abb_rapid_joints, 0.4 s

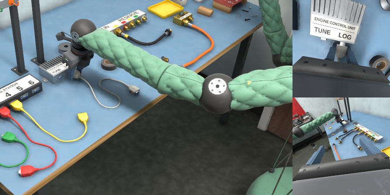R joints 4 25 41 142 -99 89 -11, 524 -426 278, 78 56 -29, 56 -82 -8, 110. L joints 71 4 -62 44 -121 79 -4, 1068 -44 22, 20 -15 -97, -61 -79 0, 30. Torso joints 626. Camera 835 1175 941, -3 -77 -63, -100 -4 9
T_ROB_R: MoveAbsJ [3.9,24.8,41.4,142.0,-99.1,88.6,-10.9], vmax, fine, tool0;
T_ROB_R: g_MoveTo 110.0;
T_ROB_L: MoveAbsJ [71.2,3.9,-61.9,44.1,-121.4,78.9,-3.5], vmax, fine, tool0;
T_ROB_L: g_MoveTo 29.7;
Set_torso [626.1];

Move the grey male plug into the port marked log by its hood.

T_ROB_R: MoveAbsJ [3.9,24.8,41.3,141.8,-99.2,88.6,-11.0], vmax, fine, tool0;
T_ROB_L: MoveAbsJ [71.9,2.4,-61.8,41.1,-121.3,77.7,-4.6], vmax, fine, tool0;
T_ROB_L: g_MoveTo 0.4;
